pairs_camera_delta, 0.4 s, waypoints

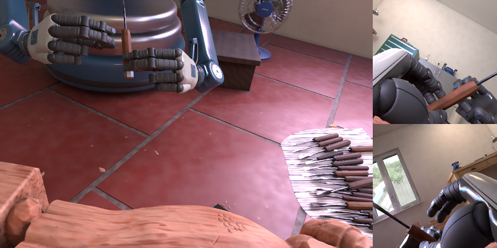R -198 -209 709, 97 10 23, 23 1 -97, 49, tips 21 30 177, 34 100 178, 9 100 178, -14 59 86, -31 56 79. L -138 -153 725, -96 6 -26, -26 -1 96, 18, tips 20 -44 177, 34 -83 179, 9 -84 178, -14 -60 80, -31 -59 72. Camera 592, 10 -81 -58

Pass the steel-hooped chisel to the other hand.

R: position x=-68 y=+4 z=-16 rotation rx=+0.0 ry=+0.0 rz=-0.1 grip=+13 thumb thumb_x=+0 thumb_y=-5 thumb_z=+0 index index_x=+0 index_y=+7 index_z=+0 middle middle_x=+0 middle_y=+8 middle_z=+0 ring ring_x=+0 ring_y=+0 ring_z=+4 little little_x=+0 little_y=+0 little_z=+3 | L: position x=+0 y=+0 z=+0 grip=-15 thumb thumb_x=+3 thumb_y=-14 thumb_z=-4 index index_x=-1 index_y=+7 index_z=-2 middle middle_x=-1 middle_y=+6 middle_z=-3 ring ring_x=+0 ring_y=+0 ring_z=+0 little little_x=+1 little_y=+1 little_z=+1
